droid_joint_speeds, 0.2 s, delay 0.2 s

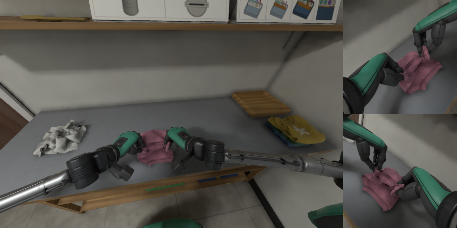R joints 52 61 -75 138 6 -49 75, 419 -46 859, 26 30 -92, 86 35 36, 0, tips 15 36 123, 21 49 125, 3 45 124, -12 47 122, -28 49 109. L joints 44 63 -67 137 10 -44 68, 422 59 855, 25 -32 -92, -86 37 -36, 0, tips 14 -39 124, 22 -50 126, 4 -46 125, -13 -47 122, -28 -49 110. Torso joints 226. Base. Head -9 34. Camera 151 -13 1282, 73 -12 -68, -15 -99 2

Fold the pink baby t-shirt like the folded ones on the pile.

[-0.02, 0.00, 0.00, 0.00, -0.02, 0.00, 0.01, 1.00, 0.000, 0.000, 0.000, 0.000, 0.000, 0.000, 0.000, 0.000, 0.000, 0.000, 0.000, 0.000, 0.000, 0.000, 0.000, -0.06, 0.01, 0.01, 0.01, -0.12, 0.04, 0.05, 1.00, 0.000, 0.000, 0.000, 0.000, 0.000, 0.000, 0.000, 0.000, 0.000, 0.000, 0.000, 0.000, 0.000, 0.000, 0.000, 0.000, 0.000, 0.000, 0.00, 0.00, 0.00]
